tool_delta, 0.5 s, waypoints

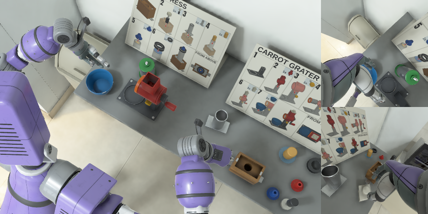R 184 1233 276, -1 98 21, 96 7 -27, 42, tips 15 18 124, 24 75 125, 6 75 125, -10 40 66. L -235 1235 630, 71 54 -46, 34 -83 -45, 88, tips 15 4 124, 24 -98 125, 7 -98 126, -10 -41 66. Base. Camera 1369, -1 94 34, 100 1 0

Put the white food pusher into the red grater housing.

R500500500500500500501t501500500i500500500m500501500r500500501 L476453461545488547501t500500500i500500500m500500500r500500500 B500500500
